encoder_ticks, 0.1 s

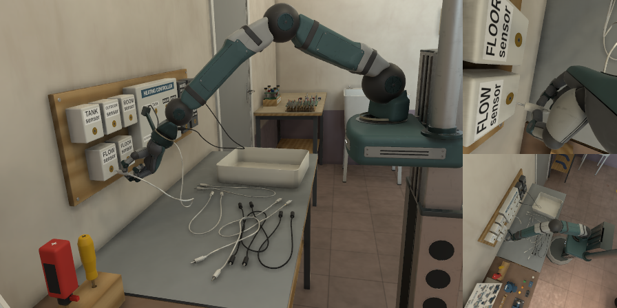R joints -23 53 80 10 143, 745 302 236, 65 67 -35, 6 -50 -86, 1, tips 18 34 106, 19 56 108, 7 44 64. Torso joints 757. Base. Camera 173 1135 566, 28 -92 -28, -96 -28 -5
1785,2651,2957,2161,3673,1,18,34,106,19,56,108,7,44,64,757,0,0,2048

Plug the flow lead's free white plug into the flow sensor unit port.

1785,2660,2932,2179,3734,0,18,36,105,19,53,106,7,44,64,757,0,0,2048
